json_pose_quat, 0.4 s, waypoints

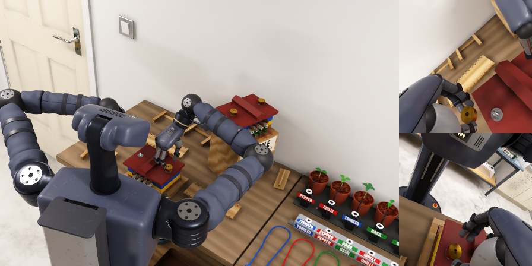R 430 -53 140, 0 0 -100, -83 55 0, 36, tips 15 21 124, 24 72 125, 6 72 125, -10 40 66, -22 39 60. L 499 104 132, 0 0 -100, -91 41 0, 19, tips 15 -30 124, 24 -65 126, 6 -64 125, -10 -41 57, -22 -41 52. Base. Camera -672 -394 1153, 78 17 -61, 26 -96 7
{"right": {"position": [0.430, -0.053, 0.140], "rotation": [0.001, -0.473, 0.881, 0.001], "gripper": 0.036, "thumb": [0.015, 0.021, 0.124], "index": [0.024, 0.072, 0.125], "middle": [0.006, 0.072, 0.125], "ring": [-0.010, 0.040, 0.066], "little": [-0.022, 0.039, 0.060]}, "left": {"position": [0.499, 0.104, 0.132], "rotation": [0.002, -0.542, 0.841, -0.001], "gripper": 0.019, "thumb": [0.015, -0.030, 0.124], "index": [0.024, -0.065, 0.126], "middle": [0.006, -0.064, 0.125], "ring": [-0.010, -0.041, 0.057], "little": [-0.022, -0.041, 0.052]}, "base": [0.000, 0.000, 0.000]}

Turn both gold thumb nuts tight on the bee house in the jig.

{"right": {"middle": [0.006, 0.073, 0.126], "little": [-0.021, 0.040, 0.059]}, "left": {"position": [0.477, 0.074, 0.147], "rotation": [-0.002, -0.563, 0.826, -0.002], "gripper": 0.004, "thumb": [0.017, -0.044, 0.121], "index": [0.023, -0.056, 0.124], "middle": [0.006, -0.057, 0.122], "ring": [-0.010, -0.043, 0.056], "little": [-0.021, -0.041, 0.052]}}
